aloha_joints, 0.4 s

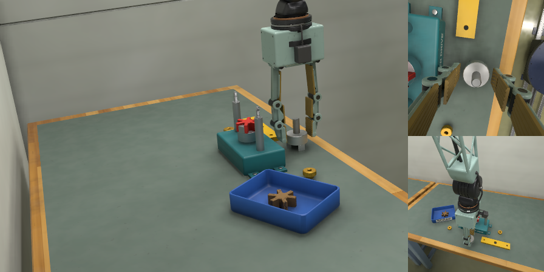R joints 6 38 123 0 20 -96, 660 -68 49, 0 0 -100, -100 1 0, 63. Torso joints 153. Camera 1197 1045 510, -25 -90 -35, -95 30 -10
[0.109, 0.663, 2.139, 0.006, 0.344, -1.676, 0.36, 0.153]

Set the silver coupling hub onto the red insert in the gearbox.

[0.109, 0.662, 2.139, 0.006, 0.343, -1.676, 0.23, 0.153]
